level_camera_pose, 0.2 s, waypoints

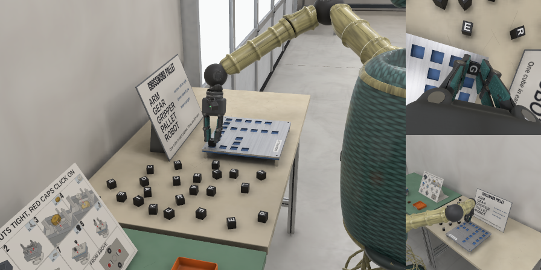R 4 754 1544, -9 96 -27, -95 0 30, 24. Base. Camera 833, -2 43 90, 100 4 0
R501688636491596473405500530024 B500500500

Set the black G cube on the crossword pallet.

R501691636491596473404500529000
